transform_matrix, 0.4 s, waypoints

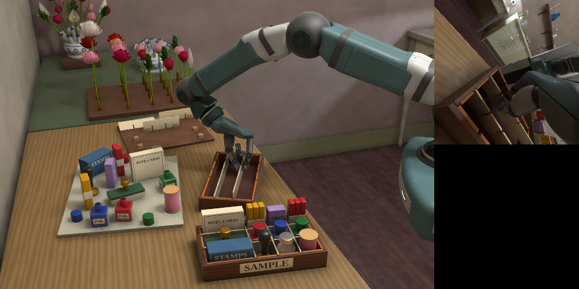R 528 -110 39, -18 36 -92, -98 -18 12, 0, tips 16 40 124, 17 53 125, 7 45 63. Base. Camera 284 961 637, 25 -86 -44, -96 -27 -2
matrix: 0.126 -0.976 -0.176 0.528 -0.915 -0.183 0.360 -0.110 -0.383 0.116 -0.916 0.039; gripper: 0.000; thumb: 0.016 0.040 0.124; index: 0.017 0.053 0.125; middle: 0.007 0.045 0.063
base: 0.000 0.000 0.000

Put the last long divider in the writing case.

matrix: 0.128 -0.976 -0.178 0.528 -0.915 -0.185 0.358 -0.110 -0.382 0.117 -0.917 0.034; thumb: 0.015 0.049 0.121; index: 0.018 0.044 0.121
